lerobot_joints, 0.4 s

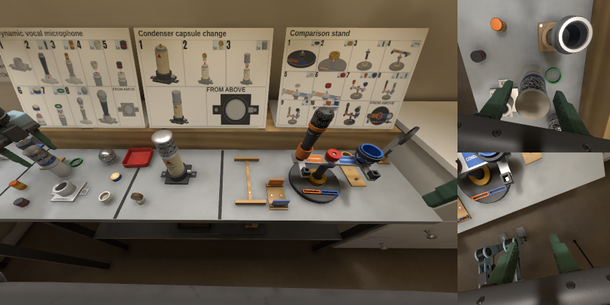R joints 149 87 -90 133 -71 107 -123, 333 -379 213, 1 0 -100, -12 -99 0, 48. L joints 136 72 -106 71 -85 88 -106, 514 595 104, 0 0 -100, 97 -26 0, 63. Torso joints 325. Base. Head 1 49. Camera 218 1 462, 66 1 -75, 2 -100 0
{"right_j1.pos": 148.5, "right_j2.pos": 86.6, "right_j3.pos": -90.1, "right_j4.pos": 133.3, "right_j5.pos": -70.8, "right_j6.pos": 107.0, "right_j7.pos": -123.4, "right_grip.pos": 44, "left_j1.pos": 136.0, "left_j2.pos": 71.7, "left_j3.pos": -106.4, "left_j4.pos": 71.4, "left_j5.pos": -84.9, "left_j6.pos": 88.0, "left_j7.pos": -106.2, "left_grip.pos": 57, "t1.pos": 324.9, "forward.pos": 0.0, "left.pos": 0.0, "turn_left.pos": 0.0, "pan.pos": 1.1, "tilt.pos": 48.8}

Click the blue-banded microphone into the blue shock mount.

{"right_j1.pos": 148.5, "right_j2.pos": 86.6, "right_j3.pos": -90.1, "right_j4.pos": 133.3, "right_j5.pos": -70.8, "right_j6.pos": 107.0, "right_j7.pos": -123.4, "right_grip.pos": 44, "left_j1.pos": 136.0, "left_j2.pos": 71.7, "left_j3.pos": -106.4, "left_j4.pos": 71.4, "left_j5.pos": -84.9, "left_j6.pos": 88.0, "left_j7.pos": -106.2, "left_grip.pos": 29, "t1.pos": 324.9, "forward.pos": 0.0, "left.pos": 0.0, "turn_left.pos": 0.0, "pan.pos": 1.2, "tilt.pos": 48.7}
